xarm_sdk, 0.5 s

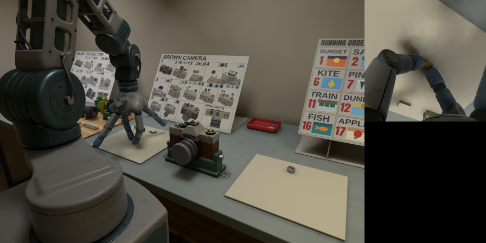R 391 247 31, 0 0 -100, 23 97 0, 10, tips 0 -15 158, 124 0 138, 0 15 158, -124 0 138. Base. Camera -90 -313 350, 75 56 -35, 59 -81 -3
arm.set_servo_cartesian([391.0, 247.4, 31.4, -180.0, -0.2, 166.5])
arm.set_gripper_position(55)
arm.move_thumb(0.0, -14.7, 157.6)
arm.move_index(124.0, 0.0, 138.2)
arm.move_middle(0.0, 14.7, 158.0)
arm.move_ring(-124.1, 0.0, 137.9)
base.move(0.0, 0.0, 0.0)

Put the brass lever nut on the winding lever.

arm.set_servo_cartesian([391.3, 246.6, 30.8, -180.0, -0.1, 166.4])
arm.set_gripper_position(3)
arm.move_thumb(0.0, -9.7, 157.6)
arm.move_index(124.1, 0.0, 137.8)
arm.move_middle(0.0, 8.7, 158.0)
arm.move_ring(-124.2, 0.0, 137.8)
